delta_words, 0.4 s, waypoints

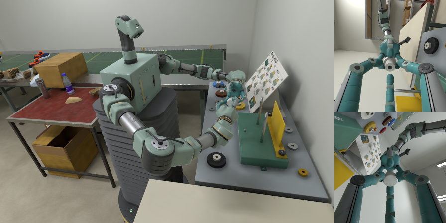R 247 507 815, 39 0 92, -39 -91 17, 28, tips 0 -22 146, 19 11 145, -19 11 146. L 262 508 848, -39 0 -92, -53 82 23, 39, tips 0 28 146, 24 -14 147, -24 -14 147. Base. Camera 736, -5 54 84, 100 10 0

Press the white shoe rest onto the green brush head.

R left 4 up 7 near 18 tipnear 10 tipleft 4 close 15t500508497i491495496m508495497 L right 10 down 4 away 65 tipaway 8 cw 3 tipright 7 open 1t500500500i500500499m500500500 B500500500
